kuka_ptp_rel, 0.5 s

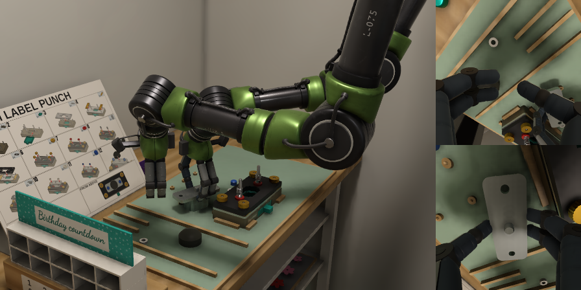R joints -39 17 66 -38 -65 -109, 522 54 53, 0 0 -100, -93 36 0, 38, tips 0 -27 144, 12 28 146, -12 28 146. L joints 6 3 94 33 -74 121, 525 208 111, 0 1 -100, 64 -77 -1, 20, tips 0 19 129, 12 -18 130, -12 -18 131. Torso joints 786. Base. Camera -110 1019 630, 48 -80 -37, -85 -52 2

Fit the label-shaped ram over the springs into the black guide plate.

R: PTP_REL {A1 -0.11, A2 -0.54, A3 3.02, A4 0.65, A5 -2.03, A6 -1.56}
R: GRIP(22.7)
L: GRIP(19.5)
